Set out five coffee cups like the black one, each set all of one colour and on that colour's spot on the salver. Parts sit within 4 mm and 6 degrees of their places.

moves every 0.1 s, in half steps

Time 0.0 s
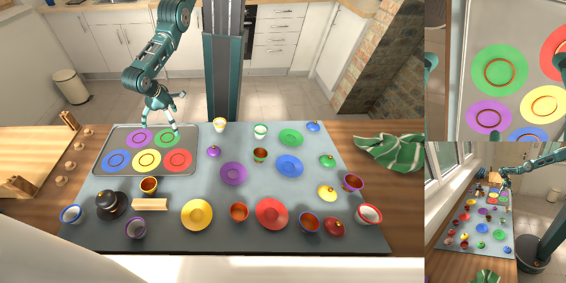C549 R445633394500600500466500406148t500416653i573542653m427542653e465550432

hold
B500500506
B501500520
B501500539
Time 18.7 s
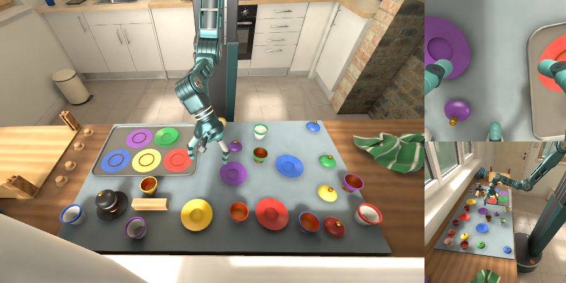C549 R494636355500600500424500565116t500433653i558533653m443533653e493581433

R588494434500478498500
R582498438498480500500
R567504450498484500500
R547508467498490498500
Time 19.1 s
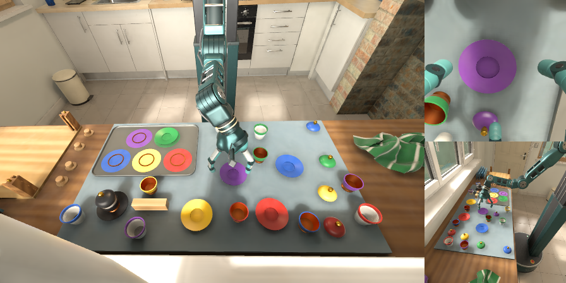C549 R510636344499600500416499555116t500433653i558533653m443533653e498574420

R524506483500494498500
hold
hold
hold
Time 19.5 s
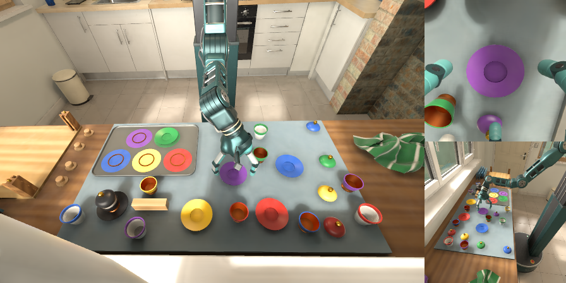C549 R511636342500600500415500553116t500433653i558533653m443533653e499572417

R500500500
R500502500
R500514500
R498528500
R498542498
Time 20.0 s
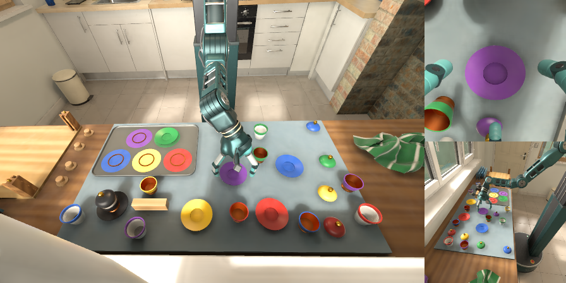C549 R511639342500600501415500553116t500433653i558533653m443533653e498572417

R498548498
R500544500
R500536500t500503500i498499500m501499500
R500522500t500505500i496498500m504498500
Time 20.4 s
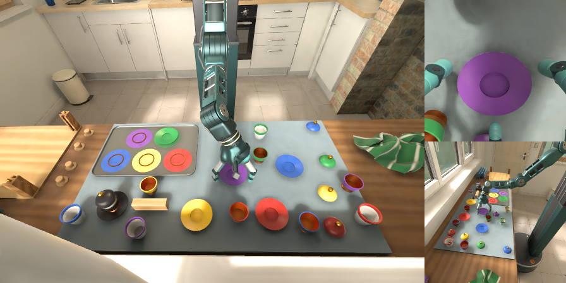C549 R511648342500600501415500553116t500434653i557533653m443533653e498570414

R500512500t500502500i499499500m501499500
Rt500502500i497498500m503498500
Rt500499500i501500500m499500500
R500500500
Rt500503500i497498500m502499500
Rt500503500i495497500m505497500
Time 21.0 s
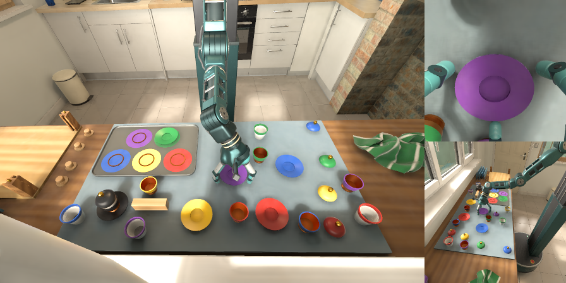C549 R511650342500600500415500553111t500436653i555532653m445532653e498569413

Rt500502500i499499500m501499500
Rt500501500i498499500m502499500
Rt500505500i494497500m506497500
Rt500499500i499500500m501500500
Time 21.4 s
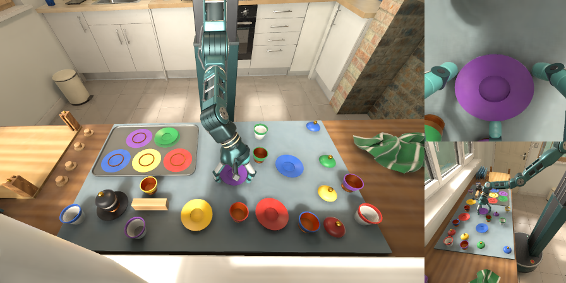C549 R511650342500600500415500553102t500440653i551529653m449529653e498569413

Rt500503500i495497500m506497500
Rt500507500i491495500m509495500
hold
Rt500508499i491495499m509495499
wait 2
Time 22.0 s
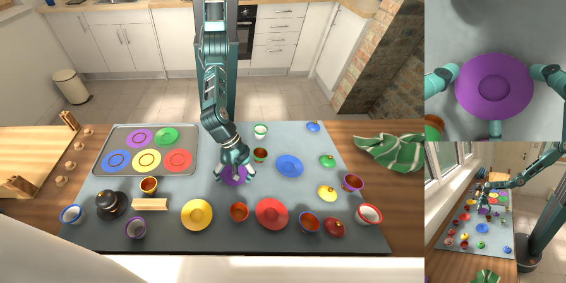C549 R511650342500600500415500553094t500443652i547527652m453527652e498569413

hold
R494482502500502500500
R484464508500504500500
R459460521498510500500
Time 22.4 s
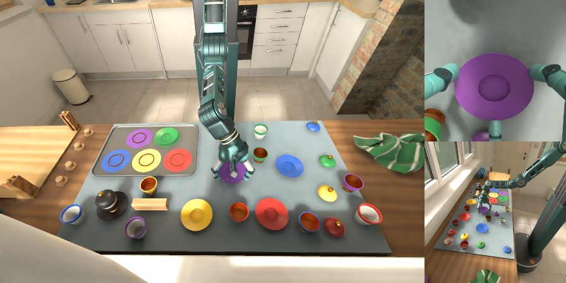C549 R510646343500600500416500554094t500443652i547527652m453527652e498571416

R433466536500516500500
R411478548500520500500
R401486553500524500500
R397494555502526500500
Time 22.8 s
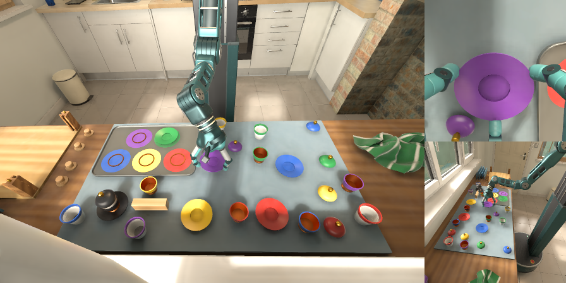C549 R493641351501600499424501565094t500443652i547527652m453527652e492578428

R397496553502528502500
R397498553500530502500
R397498555500530500500
R395498555500530500500
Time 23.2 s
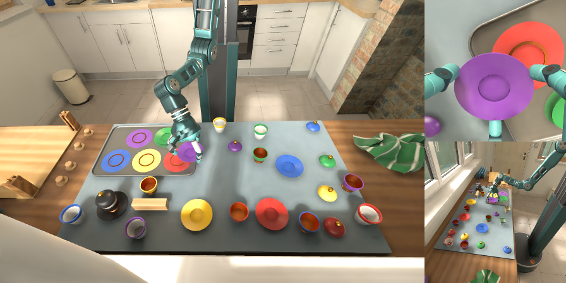C549 R469640363501600499442501581094t500443652i547527652m453527652e487581437

R395498555502530502500
R397498555502532502500
R395496553500532502500
R395498553500532500500
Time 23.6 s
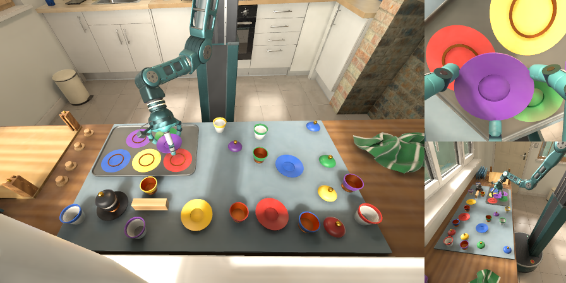C549 R447640374500600499461501592094t500443652i547527652m453527652e482582442

R397498553500530500500
R397498555502530502500
R397498555502530502500
R399502553500530502500
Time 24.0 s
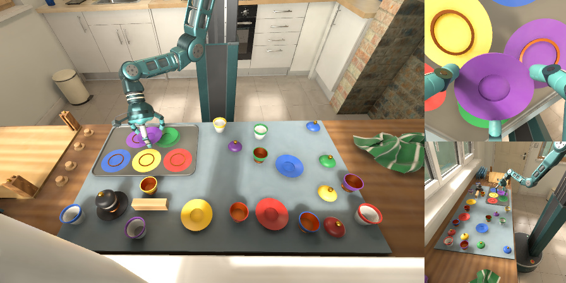C549 R426640385501600500482500598094t500443652i547527652m453527652e475581445

R407506549500526502500
R429512538502520500500
R449514525500514500500
R474510513
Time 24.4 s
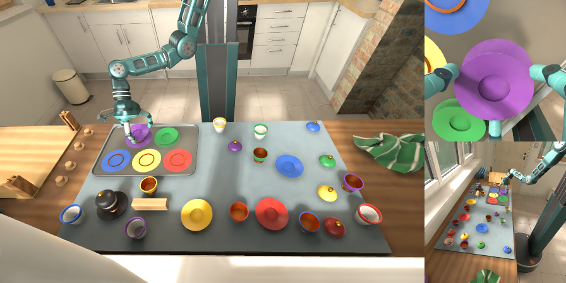C549 R412642392501600499495501600094t500443652i547527652m453527652e467578445

R492504504500502502500
hold
hold
hold
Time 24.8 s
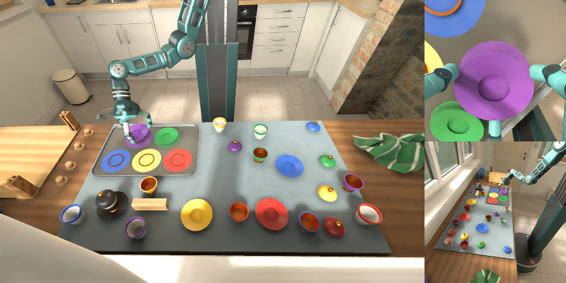C549 R412643392500600500496500600094t500443652i547527652m453527652e467578445

hold
R500508500
R500516500
R500520500
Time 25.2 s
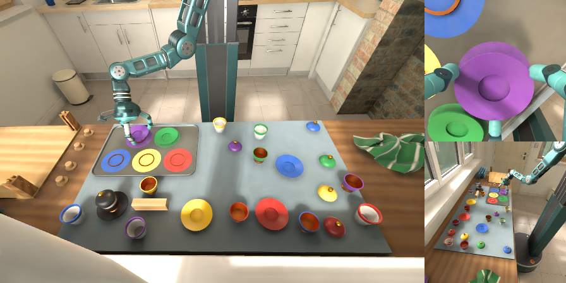C549 R412645392500600500496500600094t500443652i547527652m453527652e466578445

R500520500
R500518500
R500514500
R498508500
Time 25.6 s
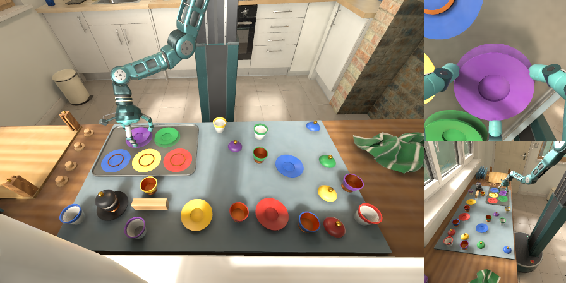C549 R412648392500600500496500600094t500443652i547527652m453527652e466578445

R500506500t500505500i493497500m507496500
Rt500502500i498499500m502499500
Rt500499500i501500500m499500500
Rt500499500i501501500m499501500
Rt500498500i502501500m498501500
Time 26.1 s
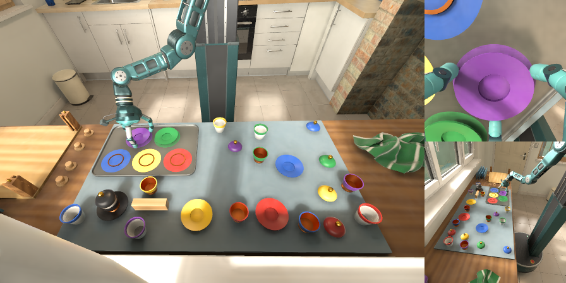C549 R412649392500600500496500600098t500441652i549528652m451528652e466577445

Rt500498500i502501500m498501500
Rt500494500i505503500m494503500
Rt500495500i506504500m494504500
Rt500497500
hold
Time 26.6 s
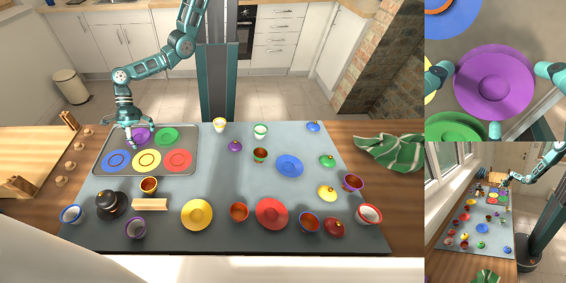C549 R412649392500600500496500600111t500436652i555532653m445532653e466577445

hold
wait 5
R502480498
R510462498500498500500t500501500i499500500m501500500
R534458491500492500500
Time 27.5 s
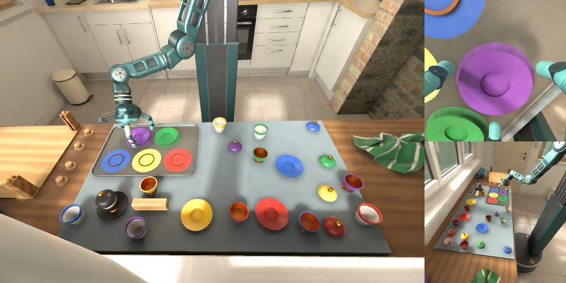C549 R412645392500600500495500600111t500436652i555532653m445532653e467578445

R562464484500486500500t500505500i498499500m502499500
R587472476500480500500t500503500i498499500m502499500
R603480471500476500500t500506500i493496500m507496500
R609488469502472498500t500502500i496498500m504498500
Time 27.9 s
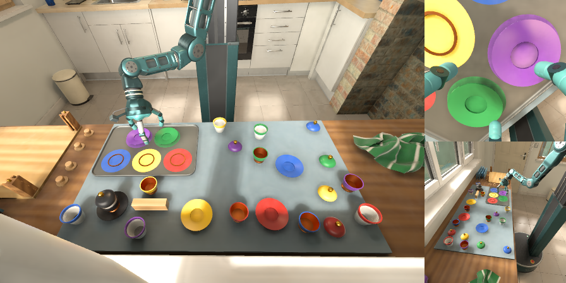C549 R426639389500600500485500599106t500440652i554531652m446531652e477582447

R611492469502470498500t500505500i494497500m506497500
R609494469500470498500t500507500i496497500m504497500
R611494469500470500500t500508500i494496500m506496500
R609494469500468500500t500507500
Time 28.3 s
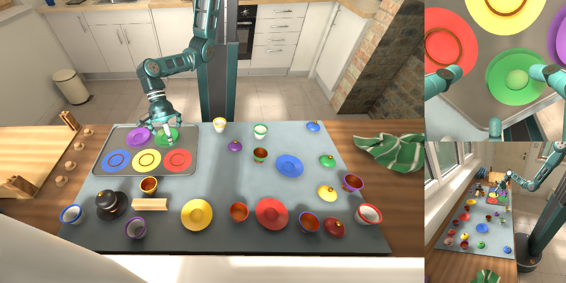C549 R449638383500600500464500593092t500446652i547527652m453527652e486585449

R611494469500466498500i494497500m506497500
R609494469498466498500t500504500
R609494469498466498500t500505500i496497500m504497500
R609494471500466498500i496498500m504498500
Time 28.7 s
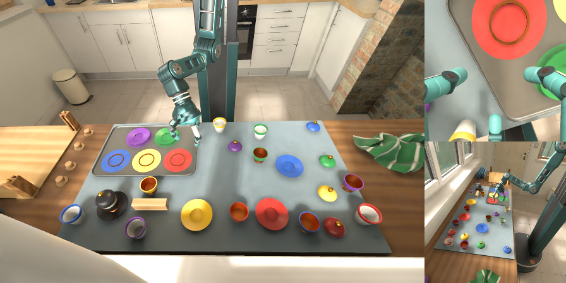C549 R471636377499600500443500582079t500452652i542524652m458524652e492586450

R611494469500464498500t500502500
R611494467500464498500t500505500i492495499m508495499
R609494469500466498500t500501500i499499500m501499500
R609494469500468498500t500505499i495497499m505497499
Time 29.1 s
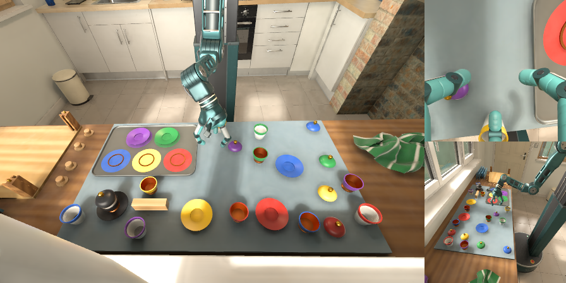C549 R497635370499600500422499563066t500458652i536521652m465520652e496585445

R611494469500468498500t500499500i502501500m498501500
R609494469500470498500
R609494469500472498500
R605496471498474498500
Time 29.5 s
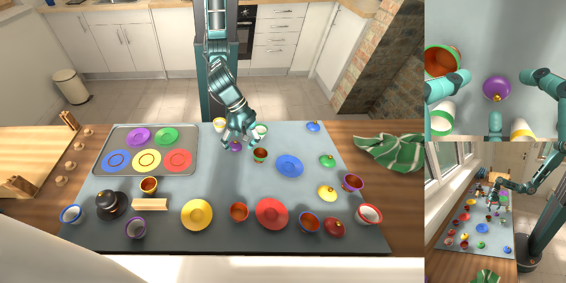C549 R517634365500600500412499547068t500458652i537521652m464521652e501583437

R597500473498476500500
R577506478500482500500
R556508484500488498500
R528506493500494498500
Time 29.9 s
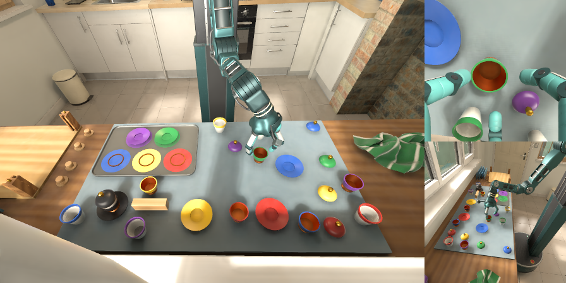C549 R537635360499600500405499532069t500457652i537521652m463521652e507579430

R510502498
R500500500
hold
hold
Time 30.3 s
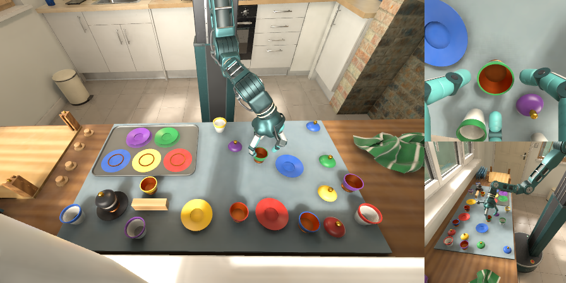C549 R538635359500600500405500531069t500457652i537521652m463521652e508579429

hold
R498510500
R498522500
R498534500
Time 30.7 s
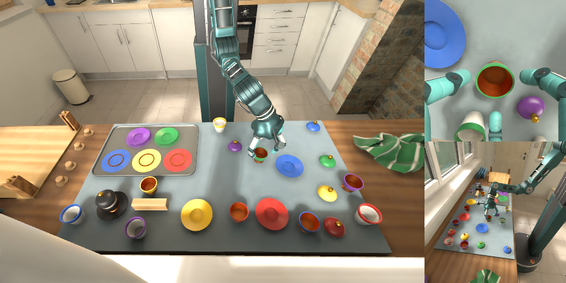C549 R538638359500600500405500531069t500457652i537521652m463521652e508579429

R498538498
R500534498
R500526500t500502500i498499500m502499500
R500516500t500503500i496498500m504498500
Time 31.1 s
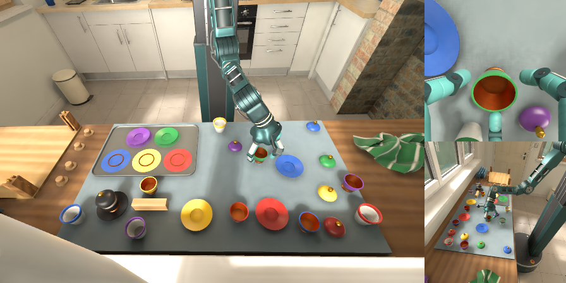C549 R538644359500600500405500531069t500457652i537521652m463521652e508579429

R500508500t500502500i499499500m501499500
Rt500503500i497498500m503498500
R500502500t500499500i501500500m499500500
Rt500502500i498499500m502499500
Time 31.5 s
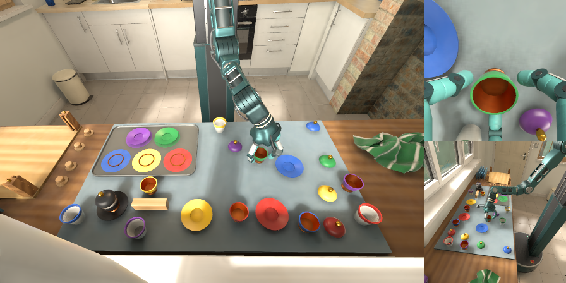C549 R538645359500600500405500531063t500460652i534520652m466520652e508579429

R500500500t500502500i498499500m502499500
Rt500506499i493496499m507496499
Rt500500501i500500501m500500501
Rt500504499i496497499m504497499
Rt500499501i501501501m499501501
Rt500503500i498499500m502499500
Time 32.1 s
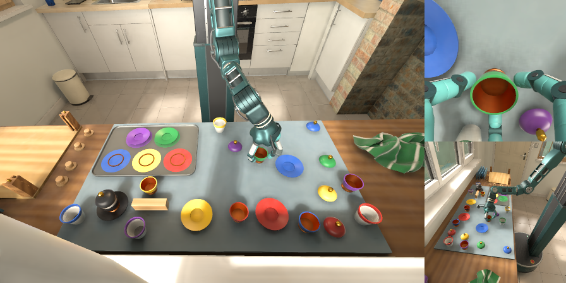C549 R538645359500600500405500531055t500464652i531518652m469518652e508579429

Rt500504501i497498501m503498501
Rt500505500
Rt500501500i499499500m501499500
Rt500504498i495497498m506497498
Rt500508497i490494496m510494496
Rt500510496i488493495m513493495
Rt500509497
hold
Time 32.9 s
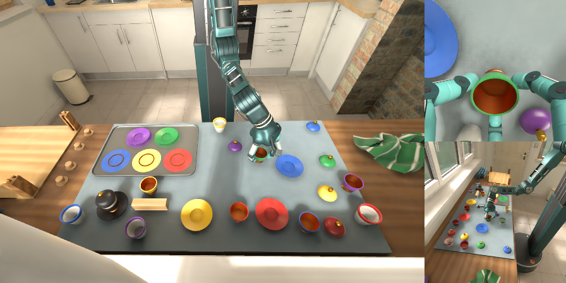C549 R538645359500600500405500531048t500468652i527516652m472516652e508579429

hold
R498478500i490494497
R492456502
R472440509500506500500
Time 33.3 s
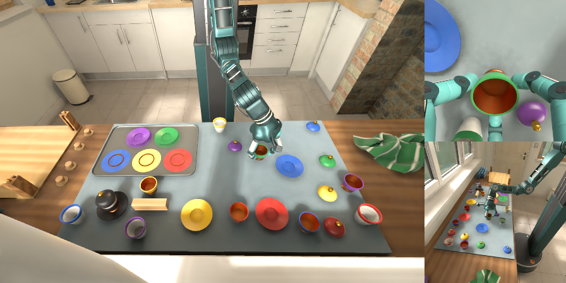C549 R537641359500600500405500531048t500468652i527516652m472516652e508579429

R449440519500512500500
R423452528500518500500
R407466535500522500500
R399482537502526500500
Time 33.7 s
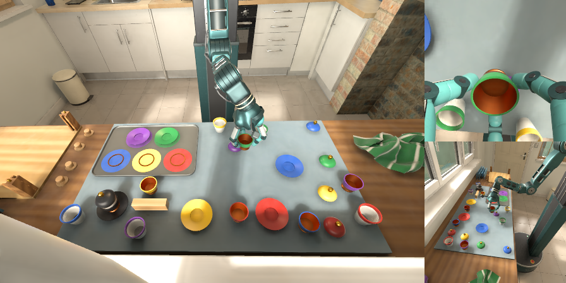C549 R520630365500600499410501544048t500468652i527516652m472516652e502583437

R397494537502528500500
R397502537500528502500
R397502537500530502500
R395502537500532502500
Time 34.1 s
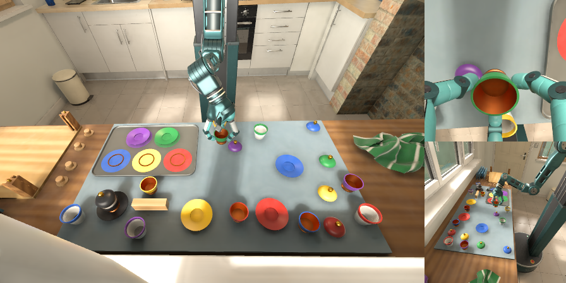C549 R499630372501600499422501562048t500468652i527516652m472516652e497585446

R395502537502532502500
R395504537502534502500
R397502535500534500500
R397502537500536500500
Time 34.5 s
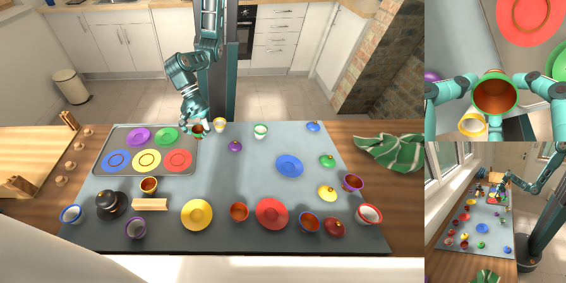C549 R477631380501600500439501579048t500468652i527516652m472516652e494586452

R397502537500536502500
R397504535500534502500
R397506535502534502500
R401510535502532502500
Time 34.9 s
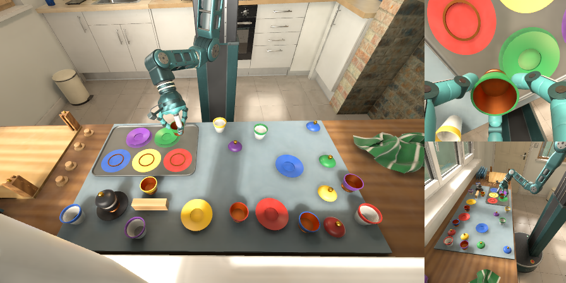C549 R456632387501600500460500592048t500468652i527516652m472516652e490586453

R411516532500530502500
R433522524500522502500
R456524515500514502500
R478516507
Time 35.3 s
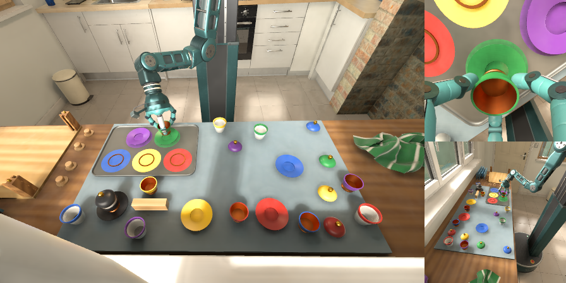C549 R443637391500600500474500596048t500468652i527516652m472516652e486586453

hold
R500500500
hold
hold
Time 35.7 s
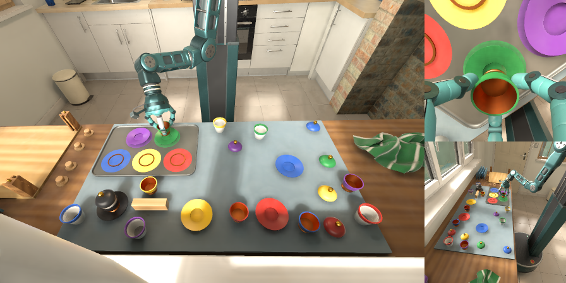C549 R443637391500600500474500596048t500468652i527516652m472516652e486586453

R502508500
R502516500
R502522500
R502522500
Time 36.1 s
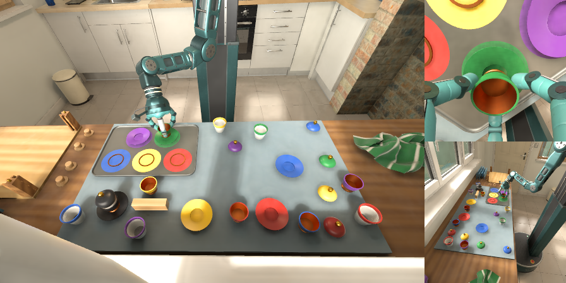C549 R443640391500600500473500596048t500468652i527516652m472516652e486586454

R500520500
R500516502
R500510500
R500506500t500506498i492496497m509494497
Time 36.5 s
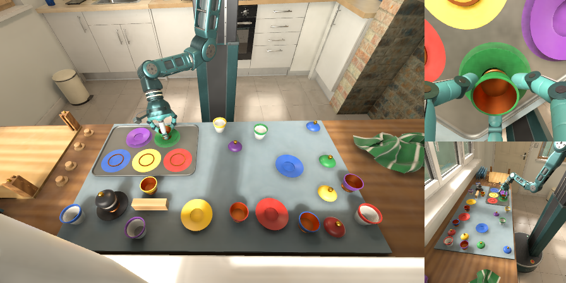C549 R443643391500600500474500596048t500468652i527516652m472516652e487586454

Rt500502499i497498499m503498499
Rt500499500i501500500m499500500
Rt500499500i501501500m499501500
Rt500498500i502501500m498501500
Rt500498500i502501500m498501500
Rt500494500i505503500m495503500
Ri505503500
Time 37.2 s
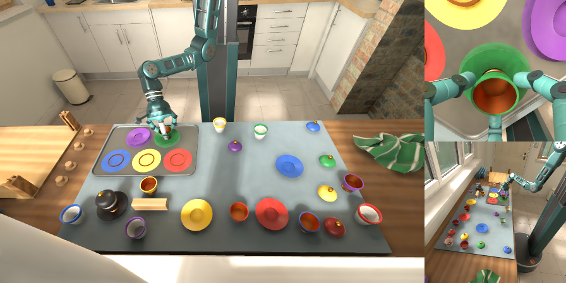C549 R443643391500600500473500596056t500463652i531518652m469518652e486586454

hold
Rm498501500
Ri501501500
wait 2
R500478500
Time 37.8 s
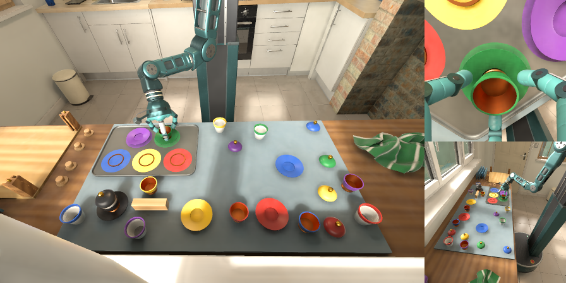C549 R443643391500600500473500596064t500459652i535520652m465520652e486586454

R504456498
R522440491500496500500
R546438483498490500500t500497500i503502500m497502500
R571440474494484500500t500494500i505503500m495503500
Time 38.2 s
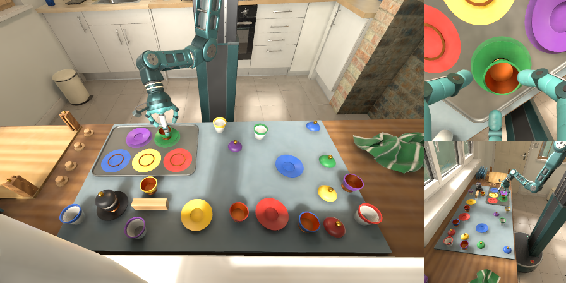C549 R447633390500600499471501596065t500459652i535520652m465520652e488586454

R587446466492482498500t500497500i503502500m497502500
R597452461492480498500t500493500i506504500m494503500
R599456461490480498500t500497500i503502500m497502500
R601458461490482496500t500492500i507504500m493504500
